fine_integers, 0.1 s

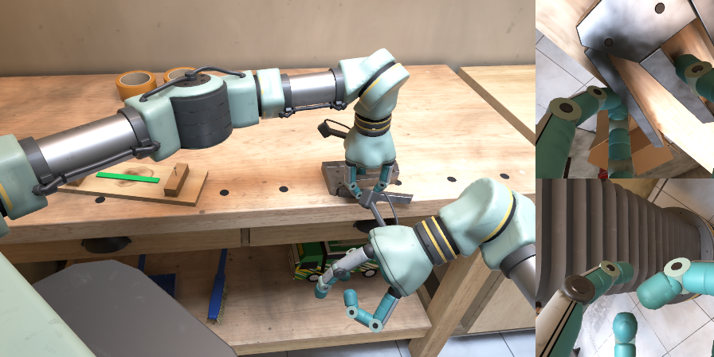R 391 -100 50, -57 59 -58, 40 -41 -82, 10, tips 0 0 146, 17 9 109, -17 10 108. L 653 -29 22, 10 -5 -99, 82 57 5, 35, tips 0 52 146, 1 -11 146, -7 -11 151. Camera 84 -230 527, 60 47 -64, 63 -78 2
39089,-9975,5024,-20571,-8368,4299,970,0,10,14644,1676,941,10858,-1651,988,10832,65295,-2924,2207,14064,26856,-56,3470,0,5182,14630,147,-1115,14645,-663,-1116,15112

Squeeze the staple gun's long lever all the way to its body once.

39122,-9995,5000,-20578,-8359,4305,984,0,5,14642,1686,947,10851,-1658,998,10824,65301,-2938,2029,14003,26889,-12,3972,0,1173,13491,-2872,1569,11292,3149,1815,11312
